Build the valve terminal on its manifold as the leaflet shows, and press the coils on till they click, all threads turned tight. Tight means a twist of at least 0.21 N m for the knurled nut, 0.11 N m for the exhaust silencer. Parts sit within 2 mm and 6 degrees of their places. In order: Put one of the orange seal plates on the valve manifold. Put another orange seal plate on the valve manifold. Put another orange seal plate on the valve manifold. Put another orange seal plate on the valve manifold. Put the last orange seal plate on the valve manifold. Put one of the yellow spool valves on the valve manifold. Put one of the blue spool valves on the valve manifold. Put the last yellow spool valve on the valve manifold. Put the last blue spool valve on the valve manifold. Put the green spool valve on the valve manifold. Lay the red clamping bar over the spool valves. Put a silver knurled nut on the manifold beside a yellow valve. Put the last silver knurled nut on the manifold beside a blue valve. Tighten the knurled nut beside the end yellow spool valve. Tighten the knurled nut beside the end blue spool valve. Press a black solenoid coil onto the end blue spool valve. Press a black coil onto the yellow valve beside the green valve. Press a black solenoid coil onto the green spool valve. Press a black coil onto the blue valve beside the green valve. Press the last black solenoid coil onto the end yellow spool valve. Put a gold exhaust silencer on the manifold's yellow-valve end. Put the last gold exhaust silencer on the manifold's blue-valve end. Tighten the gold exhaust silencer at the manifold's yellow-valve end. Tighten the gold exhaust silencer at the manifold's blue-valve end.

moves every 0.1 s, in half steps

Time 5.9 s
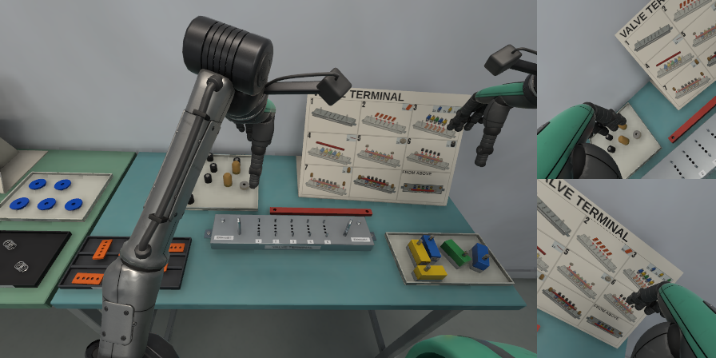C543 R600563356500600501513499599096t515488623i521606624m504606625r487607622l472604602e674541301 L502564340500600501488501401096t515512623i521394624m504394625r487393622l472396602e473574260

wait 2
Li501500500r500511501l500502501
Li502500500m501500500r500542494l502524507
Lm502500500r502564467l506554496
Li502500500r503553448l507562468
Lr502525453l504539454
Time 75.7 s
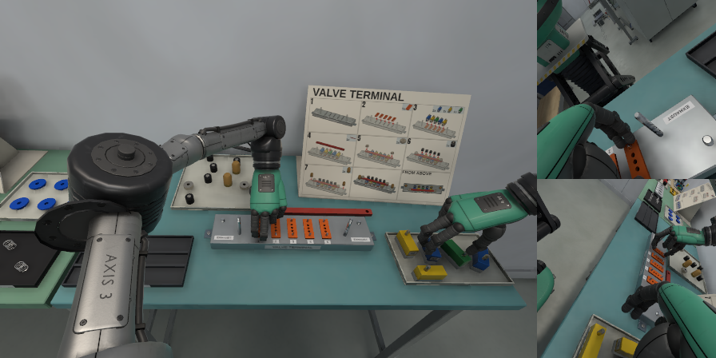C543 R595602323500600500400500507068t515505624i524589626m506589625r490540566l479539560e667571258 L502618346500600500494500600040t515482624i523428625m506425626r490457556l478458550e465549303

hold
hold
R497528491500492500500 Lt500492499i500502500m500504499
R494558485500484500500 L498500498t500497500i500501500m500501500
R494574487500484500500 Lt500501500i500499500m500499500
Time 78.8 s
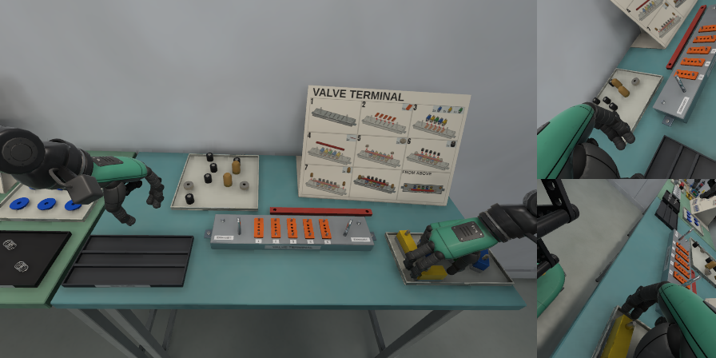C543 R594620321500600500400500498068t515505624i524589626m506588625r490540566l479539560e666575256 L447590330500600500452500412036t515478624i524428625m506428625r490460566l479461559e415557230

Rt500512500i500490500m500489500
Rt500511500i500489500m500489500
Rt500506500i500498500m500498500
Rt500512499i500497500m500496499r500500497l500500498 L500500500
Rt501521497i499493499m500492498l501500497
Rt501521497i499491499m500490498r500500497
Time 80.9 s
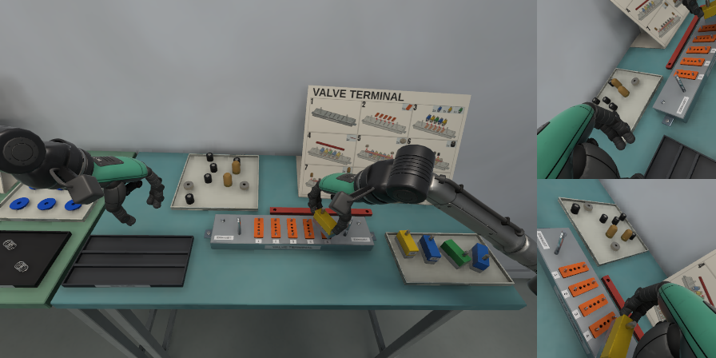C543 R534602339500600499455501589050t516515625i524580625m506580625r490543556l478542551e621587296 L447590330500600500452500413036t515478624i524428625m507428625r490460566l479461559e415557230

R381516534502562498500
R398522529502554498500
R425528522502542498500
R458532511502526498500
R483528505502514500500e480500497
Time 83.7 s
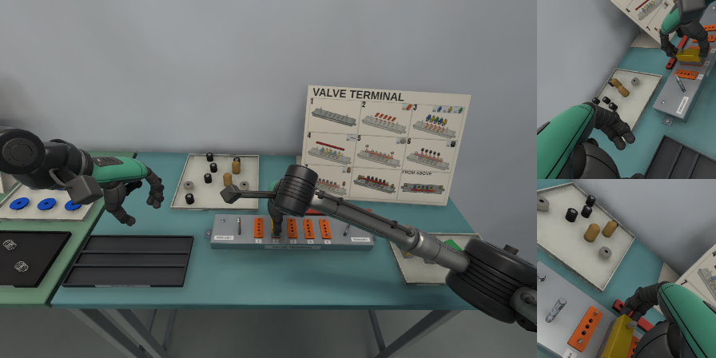C543 R511613346500600500497500600054t515512625i524581625m506581625r490543556l478542551e593588300 L447590330500600500452500413036t515478624i524428625m507428625r490460566l479461559e416558230

R506460499i500501500m500501500
R537450496t500497500i500503500m500503500e532476514
R574454492500502500500t500493500i500506500m500506500r500499502l500499501e576460521
R605466489500504500500r500498506l501498506e607464514
R622480486500504500500r500498504l500499504e614484495
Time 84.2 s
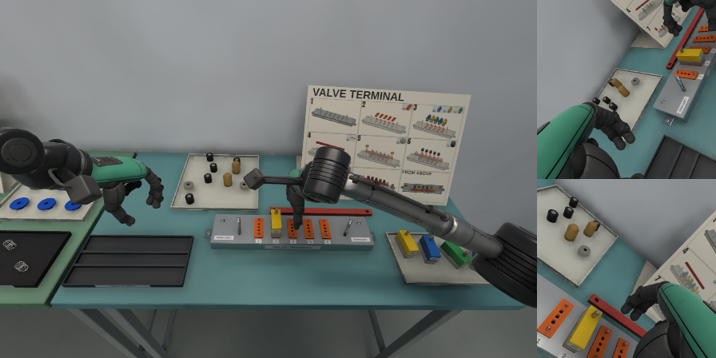C543 R524603344500600501498499600065t515507625i524587625m506587625r490542558l478540552e606581303 L447590330500600500452500413036t515478624i524428625m506428625r490460566l479461559e416558230

R626488485498504500500r500498507l500499503e614500477
R626490485498504500500l501499503e611502466
R626490487498504500500r500499505e611498456
R628492485498504500500r500500502l501499503e611494446
R628492485498504500500r500500501
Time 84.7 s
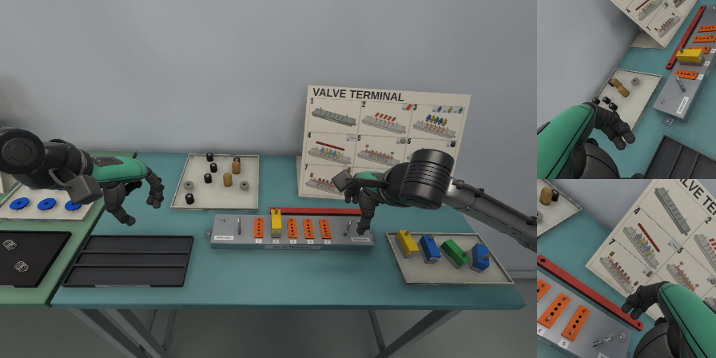C543 R556600341499600501501499600068t515505625i524588625m506588625r490540565l479539558e635581293 L447590330500600500452500413036t515478624i524428625m507428625r490460566l479461559e416558230

R628494485498504498500r500500501
R628494485498504498500l500501501
R626496487
R618498488500504500500
R606500487500504500500
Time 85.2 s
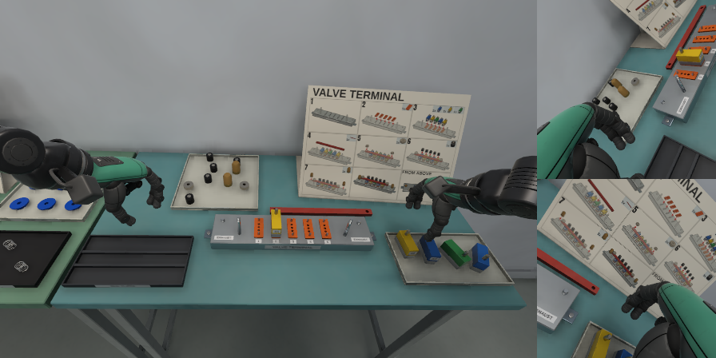C543 R589599338500600500505500600068t515505625i524588625m506588625r490540566l479539559e660574271 L447590330500600500452500413036t515478624i524428625m506428625r490460566l479461559e416558230

R583504490
R558506494500502500500
R531506497
hold
hold
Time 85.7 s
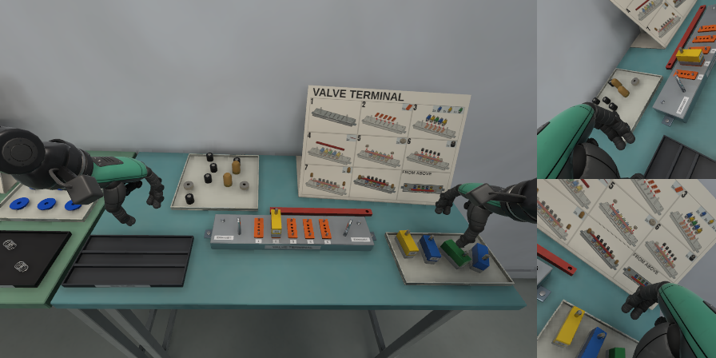C543 R602601336500600500506500600068t515505625i524588625m506588625r490540566l479539559e668566258 L447590330500600500452500413036t515478624i524428625m507428625r490460566l479461559e416558230

hold
R496522501500502500500
R492546501498504500500
R492562499
R496560499500502498500
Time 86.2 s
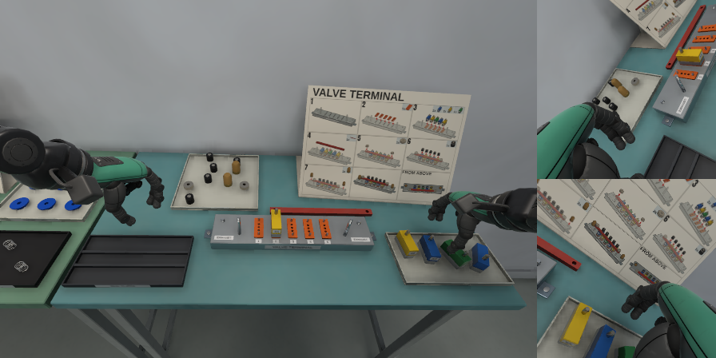C543 R601607336500600500508500600068t515505625i524588625m506588625r490540566l479539559e667569259 L447590330500600500452500413036t515478624i524428625m506428625r490460566l479461559e416558230

R498554500
R498546500
R500534500
R500522500
R500512500
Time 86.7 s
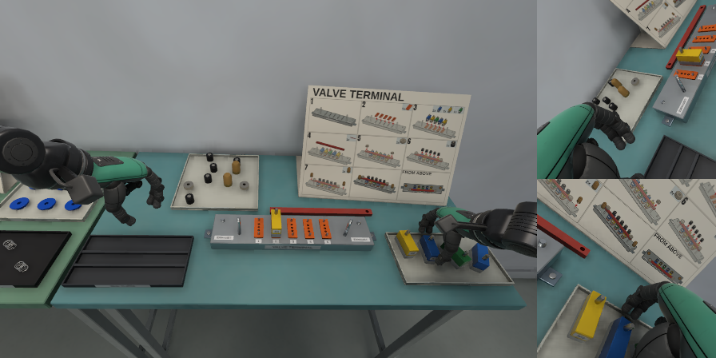C543 R601619336501600500508500600068t515505625i524588625m506588625r490540566l479539559e666572258 L447590330500600500452500413036t515478624i524428625m506428625r490460566l479461559e416558230

R500504498
hold
hold
Rt500502500i500496500m500497500
Rt500508500i500494500m500492500
Rt500511500i500494500m500489500
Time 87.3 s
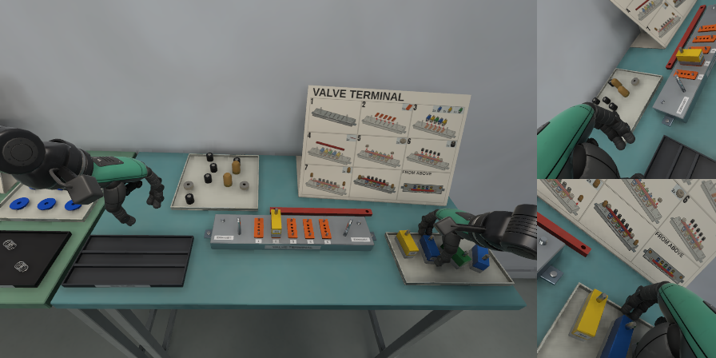C543 R601620336501600500508500600063t515507625i524585625m506585625r490540566l479539559e666572258 L447590330500600500452500413036t515478624i524428625m506428625r490460566l479461559e416558230

Rt500510500i500494500m500495500
Rt500503500i500494500m500501500
Rt500499500i500500501m500499500
Rt500507499i500497500m500494499r500500499l500500499
Rt501516497i499493499m500490498r500500497l500500497
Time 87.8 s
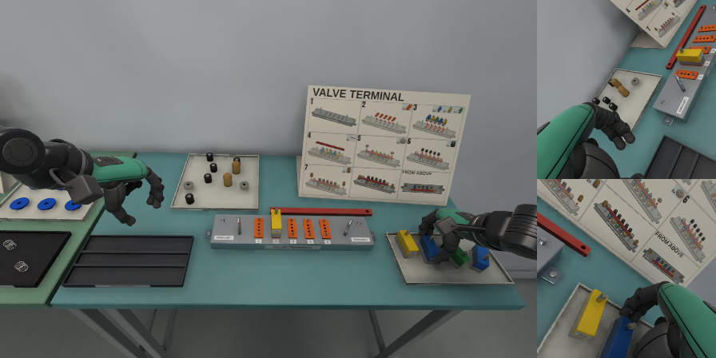C543 R601620336501600500508500600054t515512625i524581626m506581625r490540566l479539559e666572258 L447590330500600500452500413036t515478624i524428625m506428625r490460566l479461559e416558230

Rt501522496i499489498m500489497l501500497
Ri499490499r500500497
R500496500t501522497i499488499m500488498r500500497l501501498
R500478500i499489499l501500498
R496456501r500500497l500500498
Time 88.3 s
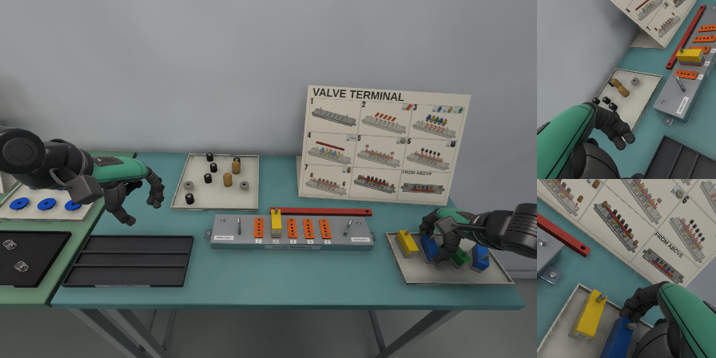C543 R601618336501600500508500600051t515513624i524579625m507579625r490540562l479540555e667572258 L447590330500600500452500413036t515478624i524428625m507428625r490460566l479461559e416558230

R475432504t501523496r500500497l500500498
R446418505t501522496l500500498
R415426508500498500500t501521497i499490499r500501497l500501498
R395440511500496500500e426536603
R382454512498496500500t501520497i499491499m499489498l500501499e411526609
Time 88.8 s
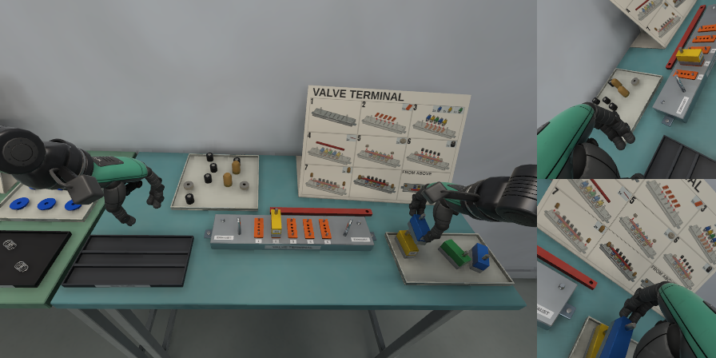C543 R585601338500600500507500600051t515513624i524579625m507579625r490540558l479540552e656577274 L447590330500600500452500413036t515478624i524428625m507428625r490460566l479461559e416558230

R378460512500496500500r500501499l500501499
R376466511500496500500t501519497m499490498
R376470511500496500500r500501499l500501499
R374476511500496500500e396474574
R374482511e402462563
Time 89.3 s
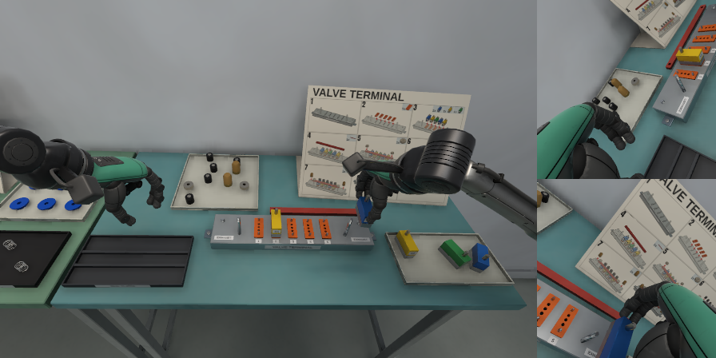C543 R556593340501600499504501600051t515513624i523579625m506579626r490541557l478542551e629578298 L447590330500600500452500413036t515478624i524428625m506428625r490460566l479461559e416558230

R376488513502496502500r499501499e397470547
R374492513502496502500e391482534
R374502511500496502500e396466527
R374512511500496502500e407438525
R380526512502496502500e414434516
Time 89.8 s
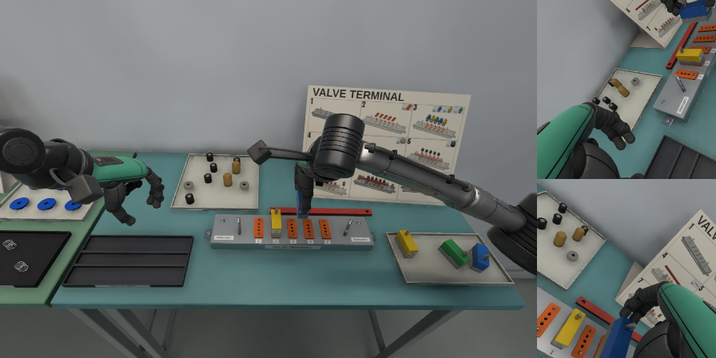C543 R520592344501600499501501600051t515513624i523579625m506579626r490542556l478542551e602567308 L447590330500600500452500413036t515478624i524428625m506428625r490460566l479461559e416558230

R390542512e414466504
R417558508502498502500e432496495
R444568505e461500493
R473558504501498504500e486492498
R493542503e500488502
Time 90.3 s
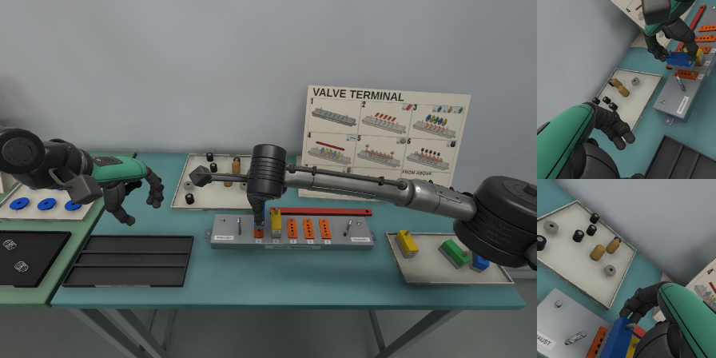C543 R501606345501600500498500600051t515513624i523579625m506579626r489542556l478542551e586562307 L447590330500600500452500413036t515478624i524428625m506428625r490460566l479461559e416558230

R502524500e506494503
hold
hold
hold
R502502500500498500500
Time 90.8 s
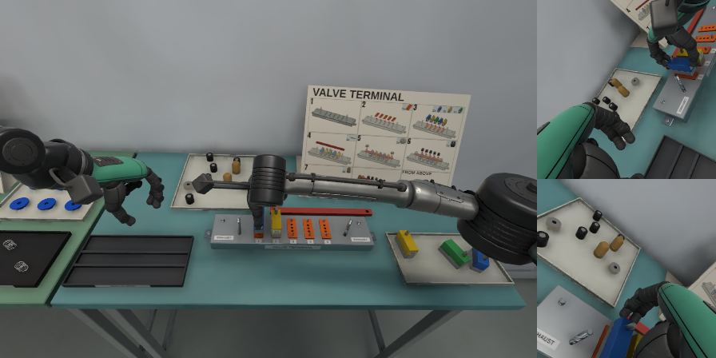C543 R501609345500600500498500600051t515513624i523579625m506579626r489542556l478542551e587561308 L447590330500600500452500413036t515478624i524428625m507428625r490460566l479461559e416558230

R502504500500496500500
R502506500
R500508500
R500508500
R500508500
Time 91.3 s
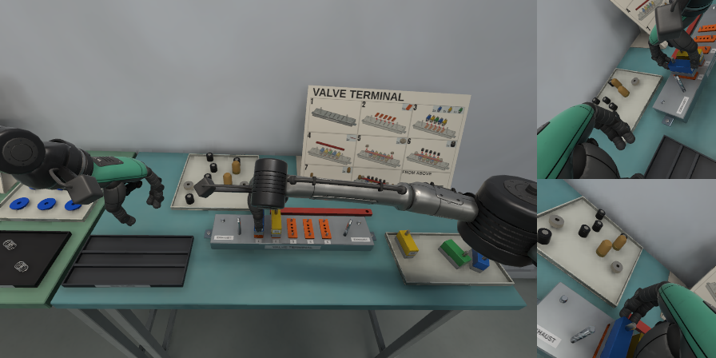C543 R501611346500600500496500600051t515513624i523579625m506579626r489542556l478542551e588562308 L447590330500600500452500413036t515478624i524428625m506428625r490460566l479461559e416558230

R500508500
R502510502
R500510502
R502508500
R502506500
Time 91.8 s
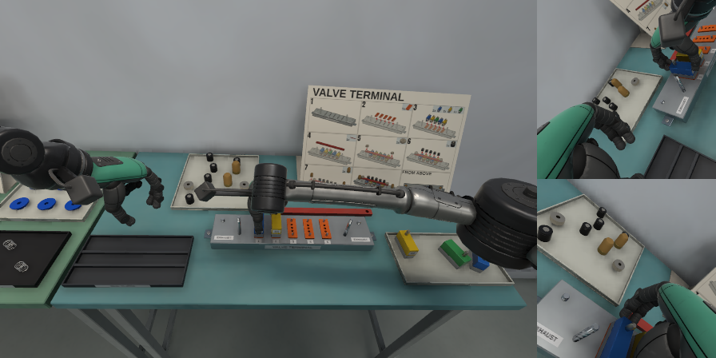C543 R501613345500600500496500600051t515513624i523579625m506578625r489542556l478542551e588563308 L447590330500600500452500413036t515478624i524428625m506428625r490460566l479461559e416558230

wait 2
Rt500510499i500496499m500495499
R500504500t500501500i500500501m500500501
R500502500t500499500i500501500m500501500
R500498500t500499500i500502500m500502500
R502478500t500498500i500502500m500502500
R506458499t500501500i500501500m500501500
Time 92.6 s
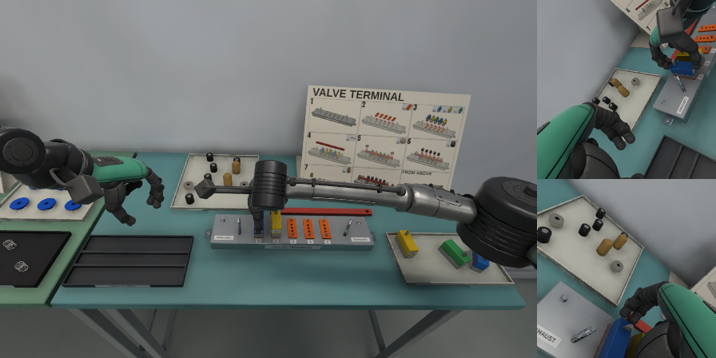C543 R501610346500600500496500600056t515510624i524581626m506581626r489542556l478542551e588563308 L447590330500600500452500413036t515478624i524428625m506428625r490460566l479461559e416558230

R537452498t500495500i500506500m500507500r500499502l500499501
R570456496500498500500i500507500m500508500r500499504l500498504e574478508
R603468493l501497504e603484505
R619478492r500499507l501498505e618492496
R627488491l501500503e624498485
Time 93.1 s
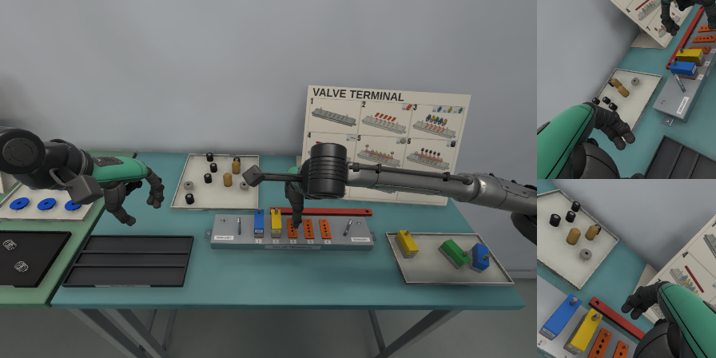C543 R523602344500600501496499600068t515505624i524588626m506588626r490540562l478539556e607559309 L447590330500600500452500413036t515478624i524428625m507428625r490460566l479461559e416558230

R627490491498498500500m500500499l500500503e624498472
R626494489r500500502e622498462
R626494489r500500502l500500502e618498451
R627494491e614496440
R627494491e609494429
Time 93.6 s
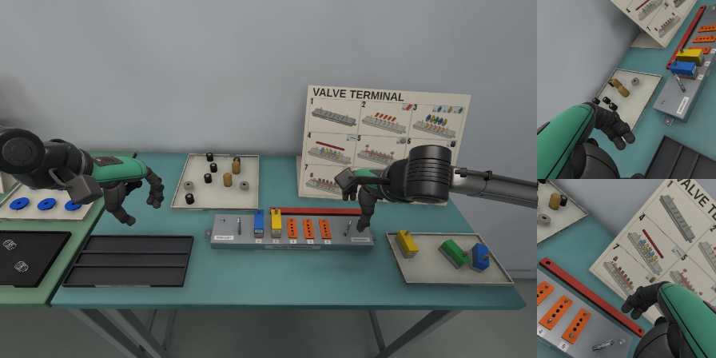C543 R556600342500600501495499600068t515505624i524588626m506588625r490540566l478539559e638558298 L447590330500600500452500413036t515478624i524428625m507428625r490460566l479461559e416558230

R627496491498498500500l501500501e603494418
R625498491e595494409
R617498491e581492408
R603502491e563492413
R580506493
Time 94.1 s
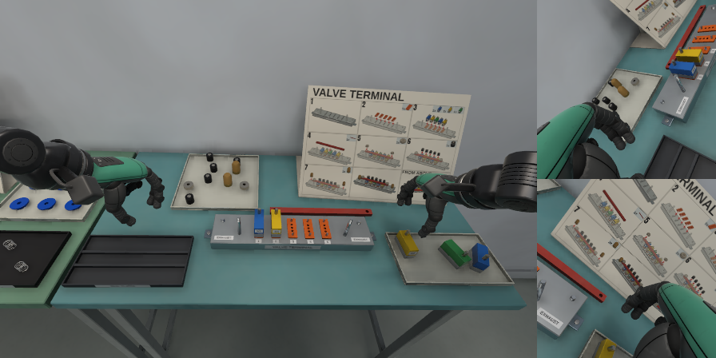C543 R583600340500600500494500600068t515505624i524588626m506588625r490540566l479539560e661557275 L447590330500600500452500413036t515478624i524428625m506428625r490460566l479461559e416558230

R558506496
R531508497
hold
hold
hold
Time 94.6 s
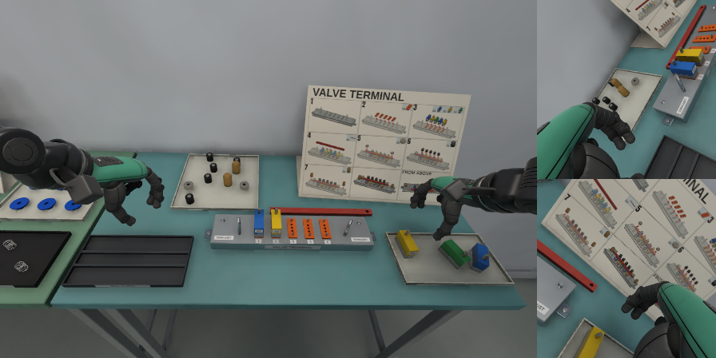C543 R591601340500600500494500600068t515505624i524588626m506588625r490540566l479539560e665556268 L447590330500600500452500413036t515478624i524428625m507428625r490460566l479461559e416558230

R494522499
R488546498
R488560498
R492560501
R496556499502500498500
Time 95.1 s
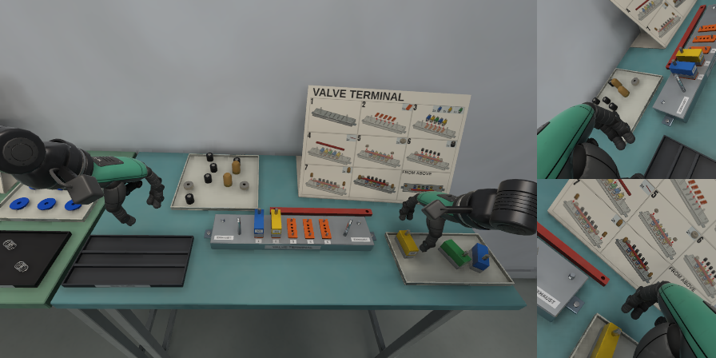C543 R589613340500600500494500600068t515505624i524588626m506588625r490540566l479539560e664560269 L447590330500600500452500413036t515478624i524428625m506428625r490460566l479461559e416558230

R498546498
R498534498
R500522500
R500512500
hold
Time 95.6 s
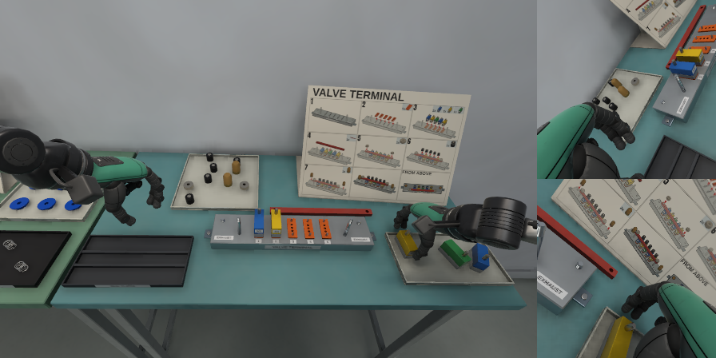C543 R589620340501600501494500600068t515505624i524588626m506588625r490540566l479539560e663562270 L447590330500600500452500413036t515478624i524428625m507428625r490460566l479461559e416558230

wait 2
Rt500506500i500496500m500494500
Rt500512500i500490500m500489500
Ri500489500
Rt500506500i500498500m500498500r500500499
Rt500511499i500498499m500497499r500500497l500500498
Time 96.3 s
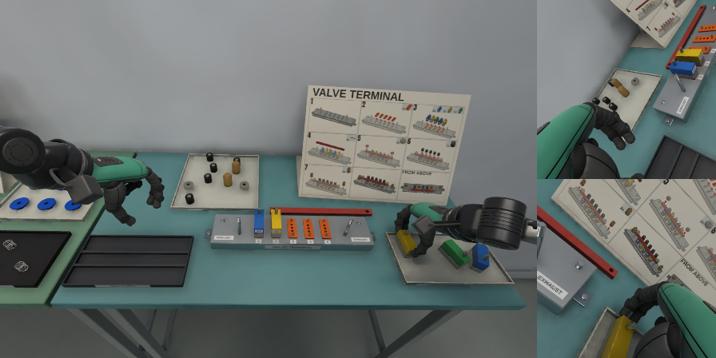C543 R589620340501600501494499600053t515512624i524580626m506580625r490540566l479539560e663562269 L447590330500600500452500413036t515478624i524428625m506428625r490460566l479461559e416558230

Rt501519497i499495499m500493498
Rt501519497i499492499m500491498r500500497l501500497
Rt501521497i499488499m500487498r500500497l501501497
R500488500i499487499
R500466500r500500497l500500498
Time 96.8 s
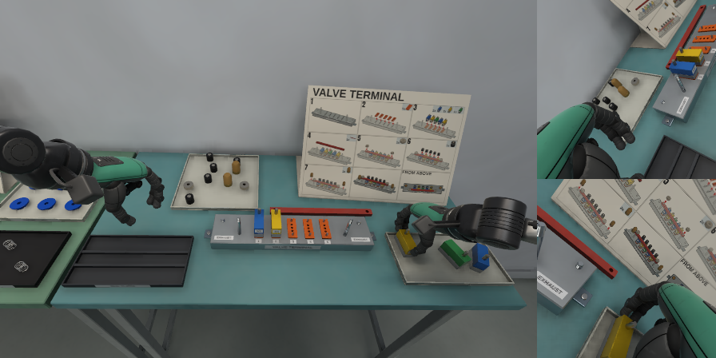C543 R589619340501600500494500600051t515514624i523580625m506580625r490540562l479540555e663562269 L447590330500600500452500413036t515478624i524428625m506428625r490460566l479461559e416558230

R484442501t501522496i499489499r500500497l500500498e495480515
R454424506e478478543
R423420511500502500500i500490499r500501497l500501498
R402424514
R388438515498502500500
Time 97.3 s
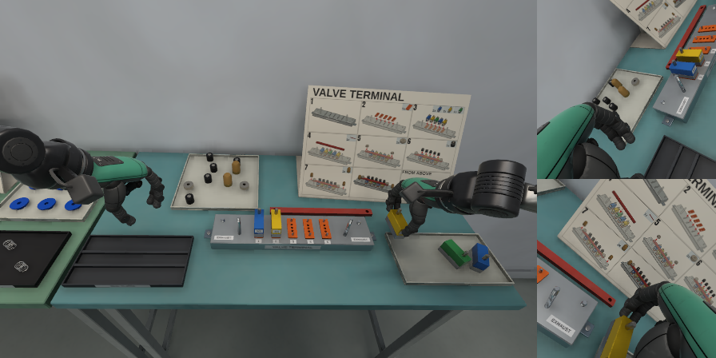C543 R578603341500600501495499600051t515514624i524580625m506580625r490541558l478541553e656558282 L447590330500600500452500413036t515478624i524428625m506428625r490460566l479461559e416558230

R382446516r500501499l500501498e405484593
R380468516500502500500e401484583
R380498516e395496569
R400530514t501521497i499491499r500501499e410512550
R434560509502502500500e441526526
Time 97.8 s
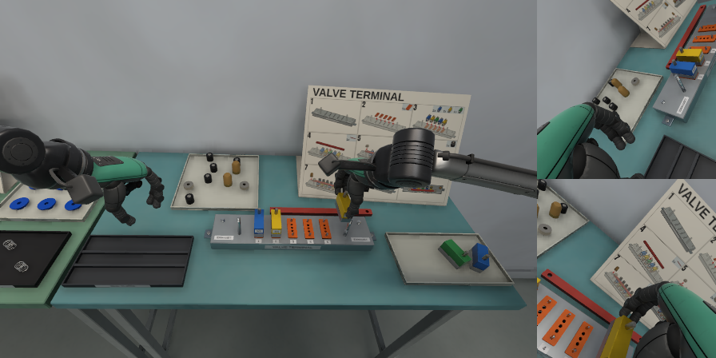C543 R545597345501600500496500600051t515514624i524580625m506580625r490542557l478542551e630557302 L447590330500600500452500413036t515478624i524428625m506428625r490460566l479461559e416558230

R469568505e472530509
R490556500
R500536500
R502516500t502520497m500490498r499501500
hold
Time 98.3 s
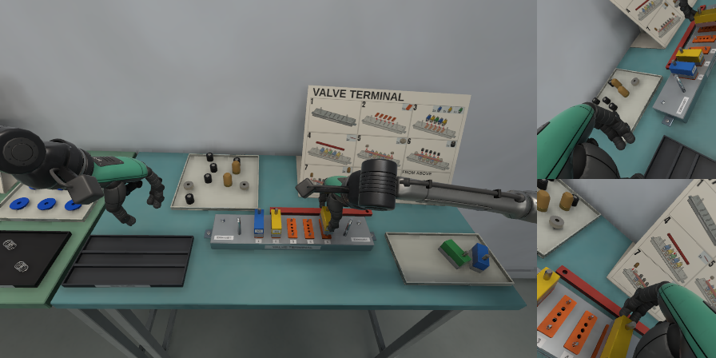C543 R541609346501600501497500600051t515514625i524580625m506580625r490542556l478542551e626562303 L448590330500600500452500413036t515478624i524428625m506428625r490460566l479461559e416558230

hold
hold
R500502498498502502500
R500506498
R500508500
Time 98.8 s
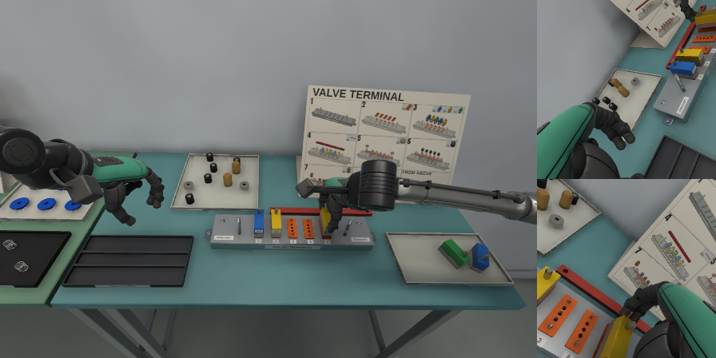C543 R541610346500600500498500600051t516514625i524580625m506580625r489543556l478542551e626563303 L447590330500600500452500413036t515478624i524428625m506428625r490460566l479461559e416558230

R500508500
R500508500
R500510498t501521496
R500510498
R500508500
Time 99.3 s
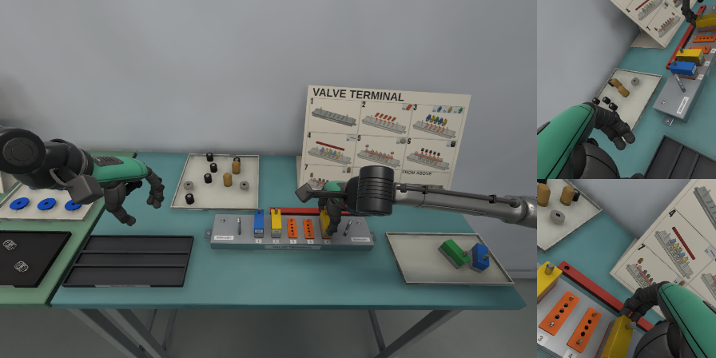C543 R541613346500600500498500600051t516514624i524580625m506580625r489543556l478542551e626564303 L447590330500600500452500413036t515478624i524428625m506428625r490460566l479461559e416558230

R500506500
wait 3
Rt501511499i499495500m500494499
R500502498t500501500i500501500m500500501
Rt500499500m500501500
Rt500498500i500502500m500502500
Rt500498500i500502500m500502499
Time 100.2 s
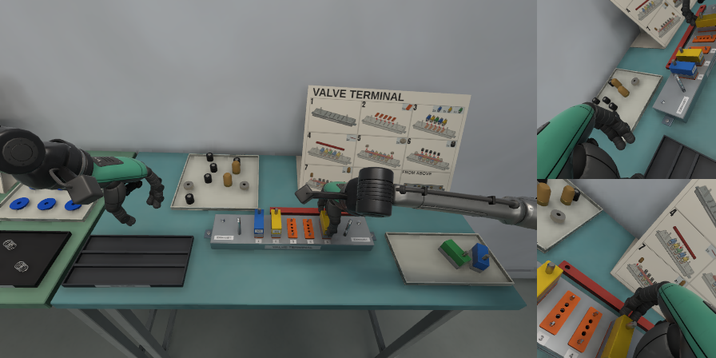C543 R541613346500600500498500600055t515512624i524582626m506582626r489543556l478542551e626564303 L447590330500600500452500413036t515478624i524428625m506428625r490460566l479461559e416558230

Rt500498500i500503500m500502500
R500498500t500495500i500504500m500504500r500498503l500499503
Rt500496500i500503500m500503500r500499503
Rr501498507l501498506
Rl501499504
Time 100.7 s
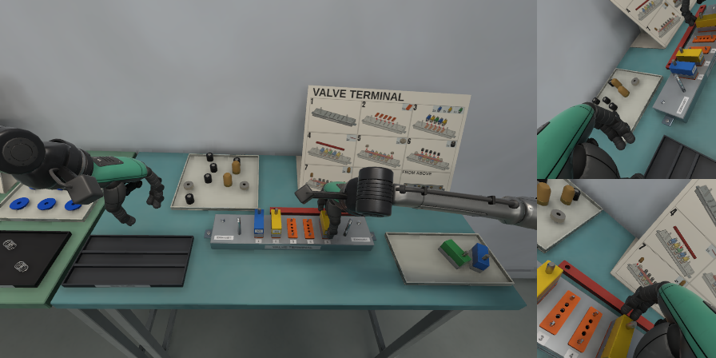C543 R541613346500600500498500600063t515508625i524586626m507586625r490541560l478540554e626564303 L447590330500600500452500413036t515478624i524428625m507428625r490460566l479461559e416558230

Rr500500504l500500503
Rr500500502l500500502
R500486500r500500502
R500464500
R517452497500484500500t500498500i500502500m500502500l501500501
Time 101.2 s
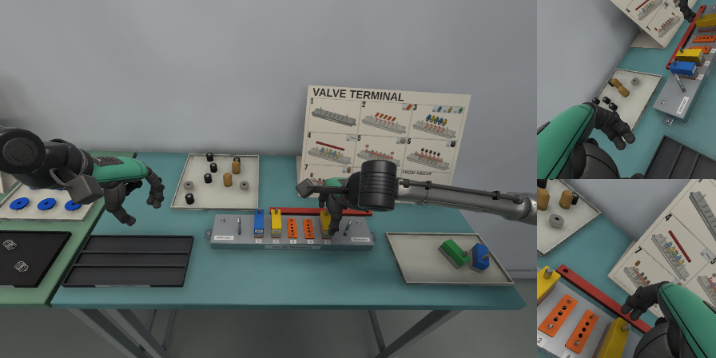C543 R541608346500600500497500600064t515507624i524586626m507586625r490541565l478540558e626563303 L447590330500600500452500413036t515478624i524428625m507428625r490460566l479461559e416558230

R548454492500456500500r500499501e581474465
R579466487500430502500m500502500e616476437
R596478484500416502500l500499501e626482414
R600488485498412502500
R596490484500414502500
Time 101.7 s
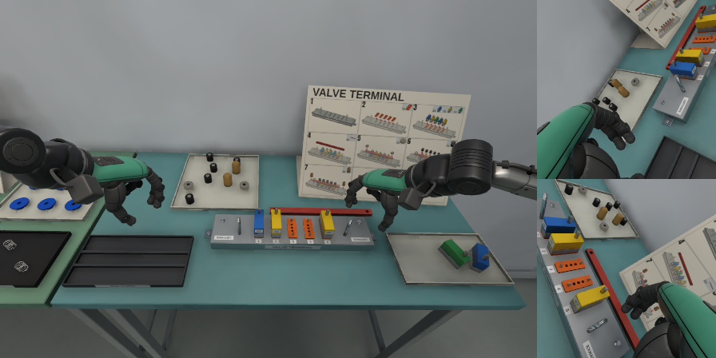C543 R562602342501600499436501577067t515505625i524588626m507588625r490540566l479539559e651558287 L448590330500600500452500413036t515478624i524428625m506428625r490460566l479461559e416558230

R592492485500418502500
R591490487499418504500
R593492487499416504500
R598494486500414502500
R600496485498412502500
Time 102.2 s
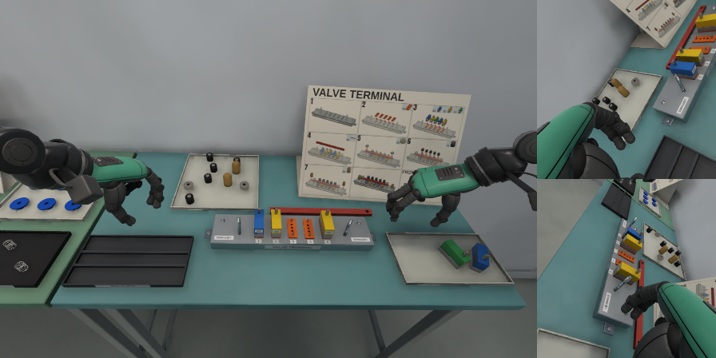C543 R586600339500600501401500514067t515505625i524588626m507588625r490540566l479539560e662558273 L447590330500600500452500413036t515478624i524428625m507428625r490460566l479461559e416558230

R600496485498410502500
R600496483498408502500e491498515
R600498483498408500500e486496522
R600498485498410500500e483498526
R594502484498414500500e484498524
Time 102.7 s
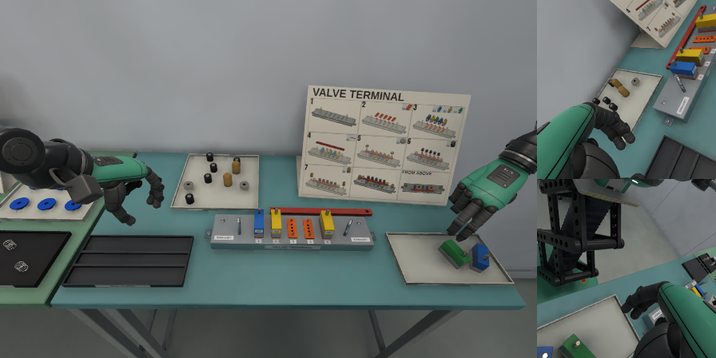C543 R610600335499600501417500445067t515505625i524588626m507588625r490540566l479539560e660558276 L447590330500600500452500413036t515478624i524428625m507428625r490460566l479461559e416558230

R586504486498422500500
R567506489498438498500
R548508492498456498500e497488506
R525506494498476498500e499486504
hold
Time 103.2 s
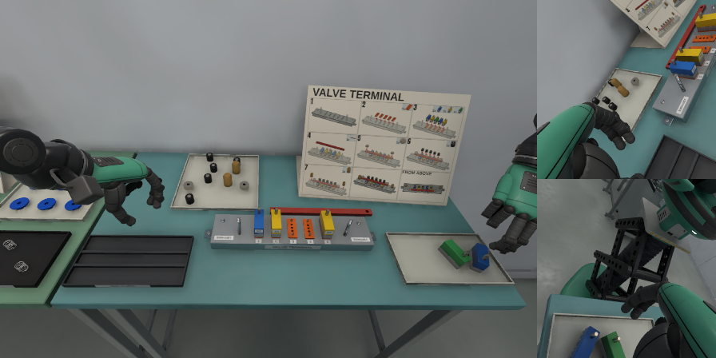C543 R625601332499600500452499412067t515505625i524588626m507588625r490540566l479539560e659557278 L447590330500600500452500413036t515478624i524428625m507428625r490460566l479461559e416558230

hold
hold
R511522498
R521546495
R521560495
